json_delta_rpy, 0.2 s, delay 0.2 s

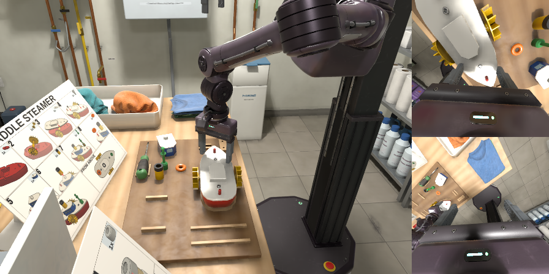R 396 -151 437, 0 0 -100, -53 -85 0, 110. L 418 210 86, 0 0 -100, 82 -57 0, 78. Base. Camera 498 950 615, -6 -84 -53, -100 7 0

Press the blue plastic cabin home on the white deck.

{"left": {"position": {"x": 29.6, "y": -25.9, "z": 8.6}, "rotation": {"roll": 0.0, "pitch": -0.1, "yaw": 10.0}}}
